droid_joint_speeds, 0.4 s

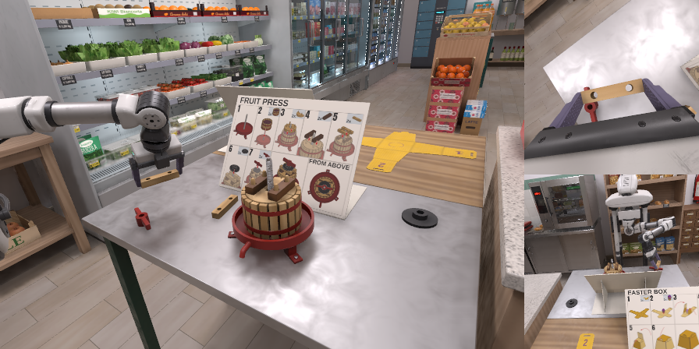R joints -78 100 88 125 106 99 -115, 656 203 112, 16 45 -88, 94 -34 0, 103. Torso joints 580. Camera 241 -484 449, 71 56 -43, 59 -80 -7

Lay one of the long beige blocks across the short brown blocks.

[0.47, 0.10, -0.19, 0.01, -0.14, -0.05, 0.31, 0.18, 0.000]
